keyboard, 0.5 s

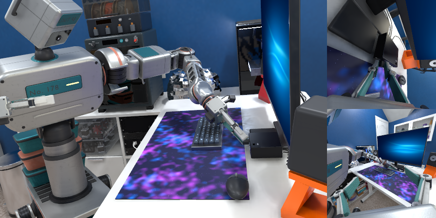R -383 216 964, 87 7 49, 50 -17 -85, 144. L 230 471 1084, 46 53 -71, -13 -75 -64, 20. Camera 504, -4 29 96, 99 12 0

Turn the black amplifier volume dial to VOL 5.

L> a1 r3 s5 i20 l4 x6
